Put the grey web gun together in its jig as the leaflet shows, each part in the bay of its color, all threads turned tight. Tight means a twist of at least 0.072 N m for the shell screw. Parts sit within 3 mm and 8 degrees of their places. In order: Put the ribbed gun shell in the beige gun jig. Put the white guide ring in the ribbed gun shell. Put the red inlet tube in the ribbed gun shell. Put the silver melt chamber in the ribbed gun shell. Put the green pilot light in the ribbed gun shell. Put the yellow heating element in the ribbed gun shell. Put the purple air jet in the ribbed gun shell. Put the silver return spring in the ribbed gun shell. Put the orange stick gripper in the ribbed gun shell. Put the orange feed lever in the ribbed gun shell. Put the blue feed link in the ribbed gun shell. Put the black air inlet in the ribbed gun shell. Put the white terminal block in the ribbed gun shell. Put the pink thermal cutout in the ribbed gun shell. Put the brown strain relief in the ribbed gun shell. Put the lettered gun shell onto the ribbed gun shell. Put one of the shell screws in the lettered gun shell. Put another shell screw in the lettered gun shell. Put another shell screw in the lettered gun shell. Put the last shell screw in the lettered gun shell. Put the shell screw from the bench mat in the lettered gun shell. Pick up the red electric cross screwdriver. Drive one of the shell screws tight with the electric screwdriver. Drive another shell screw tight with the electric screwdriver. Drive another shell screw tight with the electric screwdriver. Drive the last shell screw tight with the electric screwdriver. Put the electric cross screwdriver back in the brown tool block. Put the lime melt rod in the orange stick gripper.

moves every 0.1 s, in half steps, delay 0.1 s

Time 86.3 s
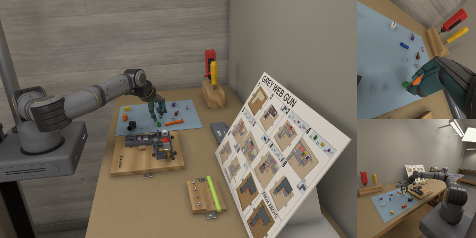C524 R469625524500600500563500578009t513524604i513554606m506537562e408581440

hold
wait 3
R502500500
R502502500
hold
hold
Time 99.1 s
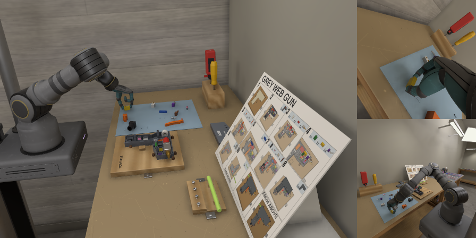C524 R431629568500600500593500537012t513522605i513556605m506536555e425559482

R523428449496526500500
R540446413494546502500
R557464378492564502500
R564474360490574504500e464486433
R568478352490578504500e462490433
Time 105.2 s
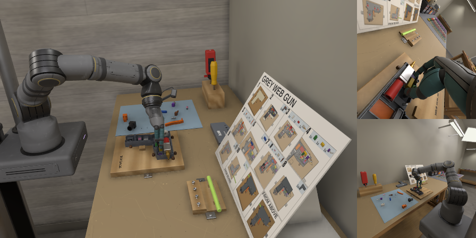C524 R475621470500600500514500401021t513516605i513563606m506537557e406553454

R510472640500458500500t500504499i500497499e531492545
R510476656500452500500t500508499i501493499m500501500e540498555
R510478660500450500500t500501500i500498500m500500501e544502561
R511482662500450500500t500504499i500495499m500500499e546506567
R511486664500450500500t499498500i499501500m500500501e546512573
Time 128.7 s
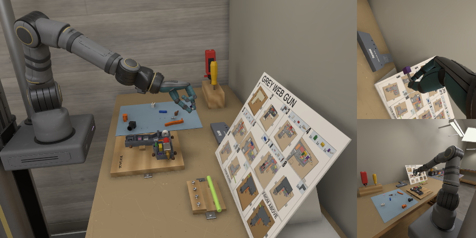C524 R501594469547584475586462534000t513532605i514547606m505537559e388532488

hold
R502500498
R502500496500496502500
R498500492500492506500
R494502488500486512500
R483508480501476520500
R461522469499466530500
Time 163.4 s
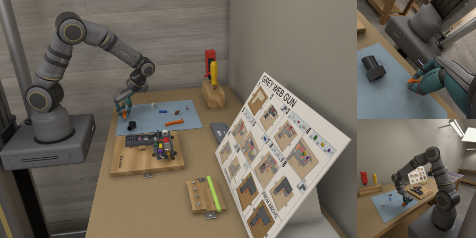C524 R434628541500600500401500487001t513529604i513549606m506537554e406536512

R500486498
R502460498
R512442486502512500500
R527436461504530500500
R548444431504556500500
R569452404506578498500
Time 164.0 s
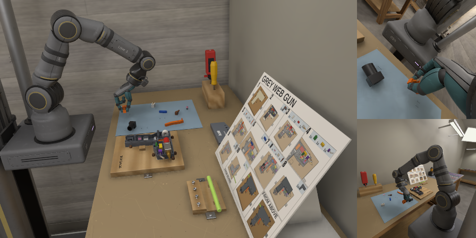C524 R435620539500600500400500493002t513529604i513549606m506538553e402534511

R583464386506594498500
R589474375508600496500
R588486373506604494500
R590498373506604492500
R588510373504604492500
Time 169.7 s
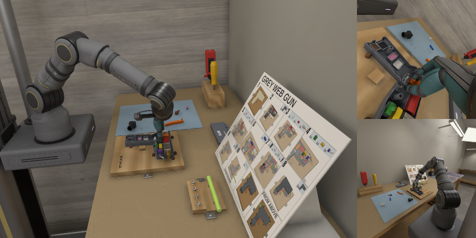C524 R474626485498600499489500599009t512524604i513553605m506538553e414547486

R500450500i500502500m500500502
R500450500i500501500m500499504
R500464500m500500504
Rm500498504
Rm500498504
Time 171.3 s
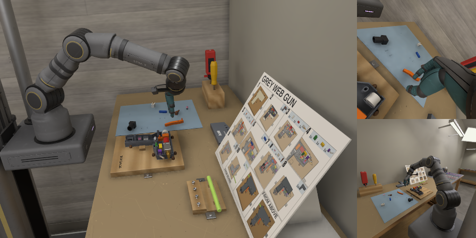C524 R485615512499600500479500598011t512523604i513556606m505536562e418547495

R545548613500490498500e549550549
R528560573
R515554536
R504534512502498498500
hold
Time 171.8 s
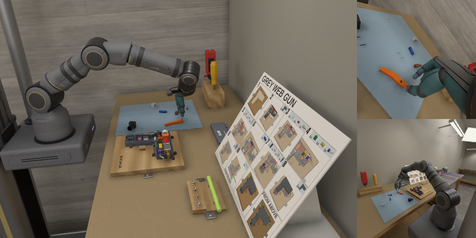C524 R492625531500600500473500596011t512523604i513556606m505537562e427556503

hold
R500500498500500500500
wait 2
R500514500
R500528498
R500536498
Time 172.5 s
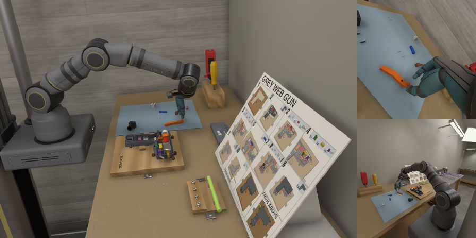C524 R492626531500600500473500596011t512523604i513556606m505537562e427557503

R500536498
hold
R500512500
hold
Rt500502500i500497500
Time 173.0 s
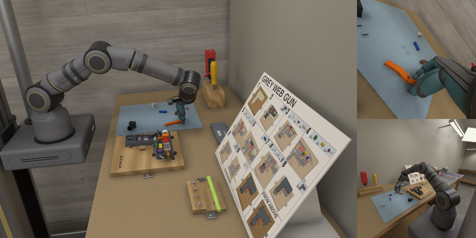C524 R492632531500600500473500596011t512523604i513556605m505537562e429559503

Rt500505500i500495500
R500502498i500495500
Rt500504500i500493500
Rt500504500i501492499
Rt500504500i501491499
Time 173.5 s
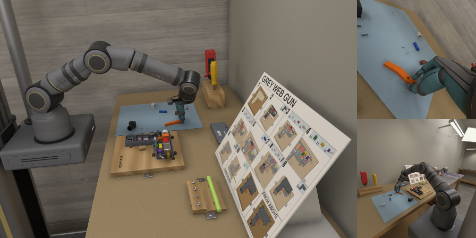C524 R492632531500600501473499596004t513528604i513553607m505537562e429559503

Rt500504500i501491499
Rt500501500i501495499
Rt501505498i502491497m500500499
Rt501508497i502488495m500500497
Ri502489496
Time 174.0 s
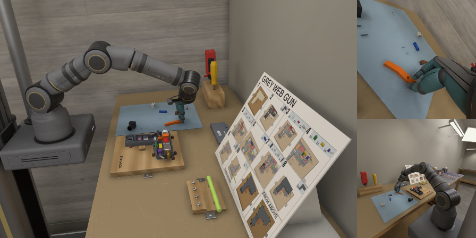C524 R492632531500600501473499596001t513530604i513550606m505537562e429559503

Rt501509497i502488496m500500497
Rm500500497
hold
Rm500500497
hold
hold
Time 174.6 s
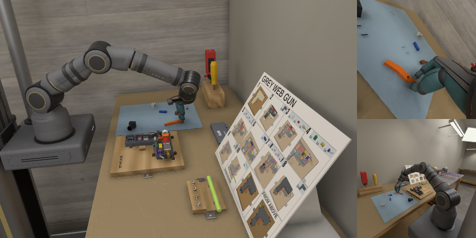C524 R492632531500600501473500596000t513531604i514549606m505537556e429559503

R500476498m500500498
R500450496
R498424490t500507498i501490497m500501498
R491416476500502500500t500504499i500493498m500501500
R480426441500504500500m500500501
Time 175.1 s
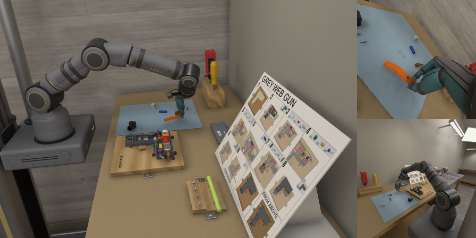C524 R492624530501600500473500596001t513530604i513549606m505537554e427557503

R467444403500508502500t500505499i501494498m500499502
R456462371500510502500m500499502
R450474357500512502500
R448490351500512500500t501507498i501493498m500500501
R448504351500512500500t501508498
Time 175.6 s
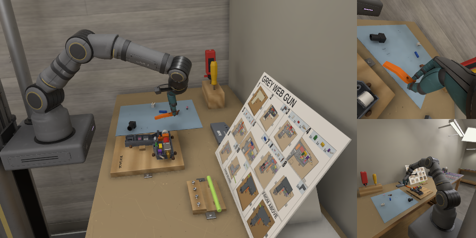C524 R484614508500600500479500598001t513529605i513548606m505537556e419548496

R450518355500512500500t501509497i501492497
R454528369500510500500t501507498i501492498m500500499
R465532401500508500500t501505498i501494498
R476534437m500501500
R489524468m500500501
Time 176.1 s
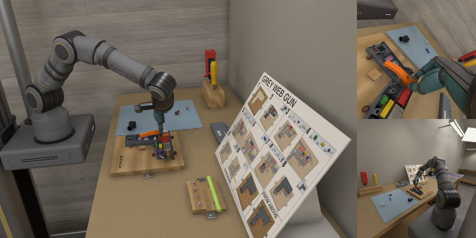C524 R475619482501600501487499599001t513529604i513549606m505537556e413547486

Rt500506499
R500504496
hold
hold
hold
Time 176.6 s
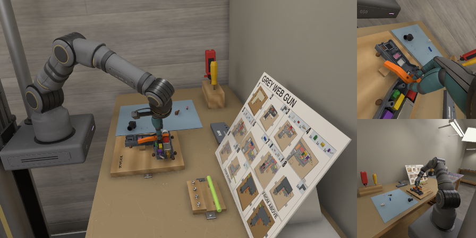C524 R474621479501600501487500599001t513529605i513549606m505537557e414548484

R500504504498506494500
R498506506498510488500
R498508506498508486500
R498506502
R500506500
R502508500
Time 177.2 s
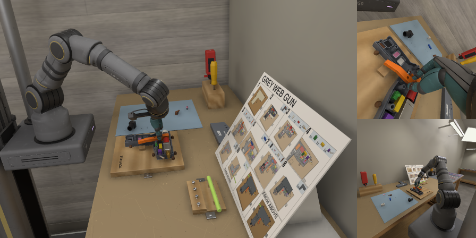C524 R474622480507600499491501600001t513529605i513549606m505537557e411545485

R502508500
R500508500
hold
hold
hold
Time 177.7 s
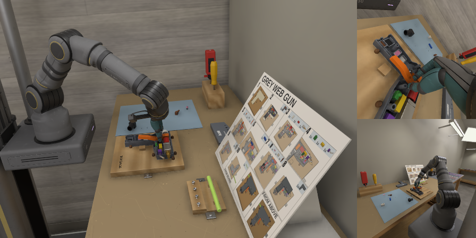C524 R474624480507600499491502600001t513529605i513549606m505537557e411545485

hold
R500490500
R500480500
R500480500
hold
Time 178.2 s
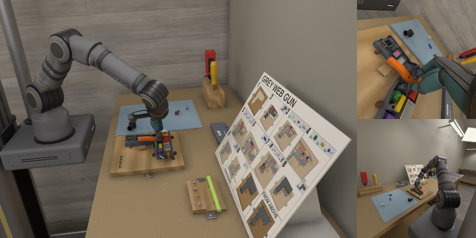C524 R474623480507600499491502600001t513529605i513549606m505537557e411545485

hold
hold
R500498500
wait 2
R500504498502502486500
R498508498503502474500
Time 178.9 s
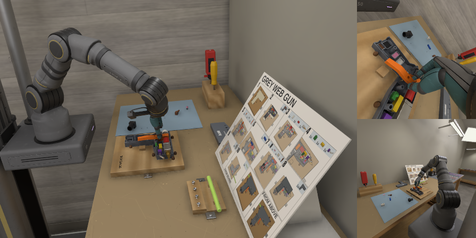C524 R474621480507600499491501600001t513529605i513549606m505537557e410544485

R496510498503502476500
R498510500502500486500
hold
R502504498
hold
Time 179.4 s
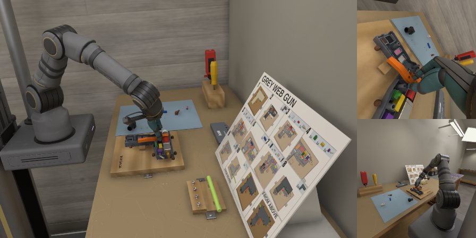C524 R474623479520598501492501600001t513529605i513549606m505537557e407542485

R502500500
R500500502
R500502504
R498502502
R498500500
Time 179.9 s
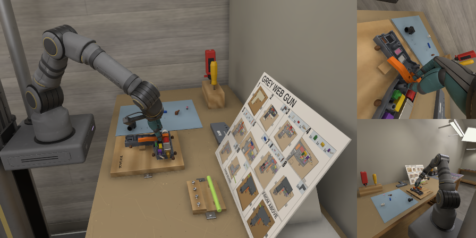C524 R474623480520598500492501600001t512529605i513549606m505537557e407542485

R500500498
hold
R502504498
R500506500
hold
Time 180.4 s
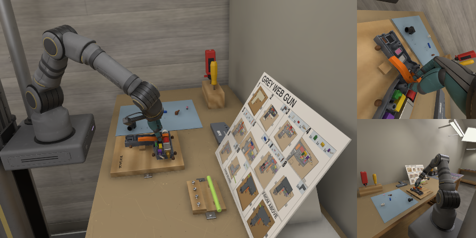C524 R474623479520598500492501600001t512529605i513549606m505537557e407542485

hold
hold
hold
R500502502
R500506502
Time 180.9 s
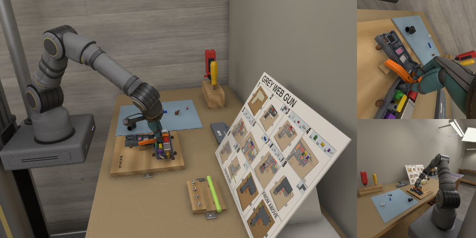C524 R474624479520598500492501600001t512529605i513548606m505537557e407542484

R500508502
R500510500
R502510500
R502510500
hold
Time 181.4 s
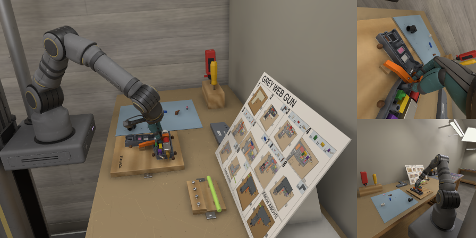C524 R474626480520598501492501600001t512529605i513548606m505537557e408543484

hold
hold
R500502500500502500500t503507498
R500502500500504500500t503506498i501495499
Rt501502500i500498500
R500498498t500499500i500501500
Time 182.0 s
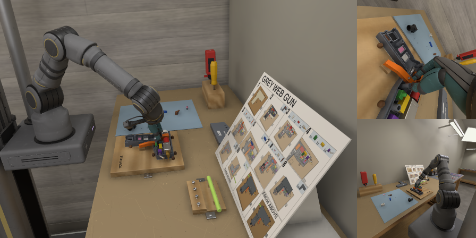C524 R474626480520598500493501600001t512529605i513548606m505537557e408543484

R500480498t500498500
R500462498i500502500
R500450498t500497500i499503500
R500450500
R500464500t501499500m500500502
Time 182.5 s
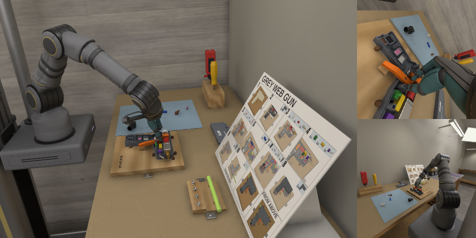C524 R474622479520598500494501600004t511527605i513550606m505537557e406541485

Rm500500504
Rt501501499i500500499m500500504
Rm500499503
Rm500500502
hold
Rt501499501i500502501
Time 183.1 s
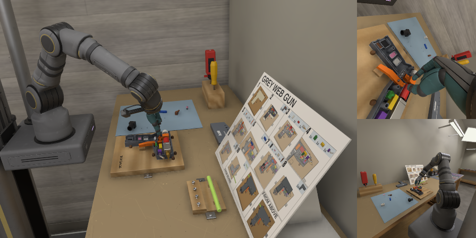C524 R474617479520598500494501600005t512526604i513552605m505536562e405540486

Rt500492502i499511502
Rt500479502i499524501
Rt500469499i500531498
Rt501471497i501526497
hold
Rt500491498
